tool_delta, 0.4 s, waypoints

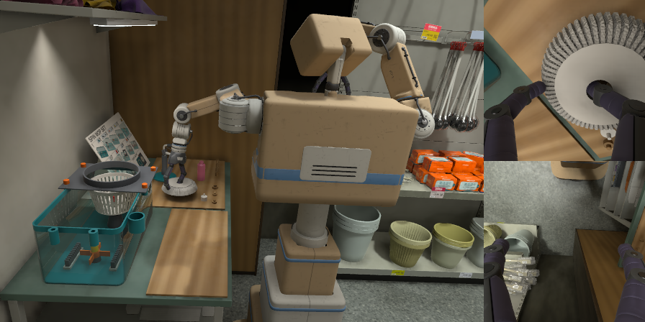R 379 237 1404, 0 100 0, -100 0 -5, 126, tips 0 -74 146, 0 74 147. L -237 644 1306, -10 98 -16, 53 19 83, 45, tips 0 32 146, 0 -30 146. Base. Camera 711, 3 37 93, 100 -7 0

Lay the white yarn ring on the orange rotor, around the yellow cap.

R500500500500500500500 L500485417500499491485t500484495i500524492 B500500500
